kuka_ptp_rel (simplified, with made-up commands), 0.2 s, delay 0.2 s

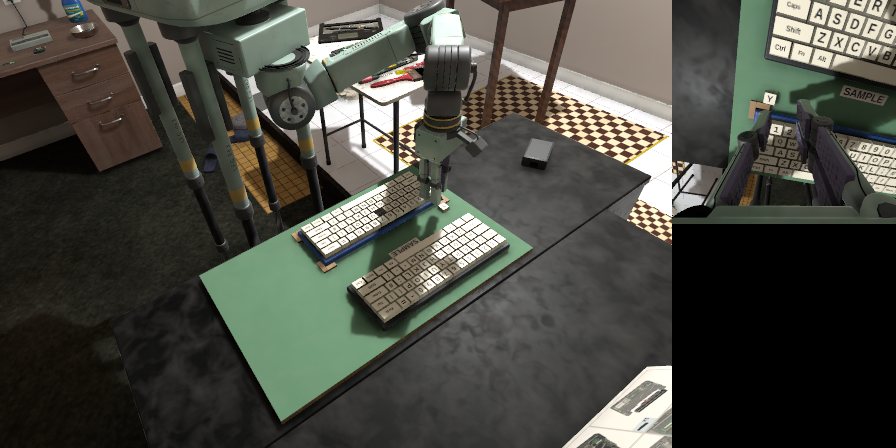R joints -57 106 73 114 68 98 -57, 642 -23 79, 0 0 -100, -7 -100 0, 28. Torso joints 590. Base. Camera 949 -620 635, -51 51 -69, 77 63 -10

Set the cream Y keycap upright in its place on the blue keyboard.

PTP_REL {A1 -0.29, A2 -0.31, A3 0.39, A4 -0.05, A5 0.46, A6 -0.19, A7 0.50}
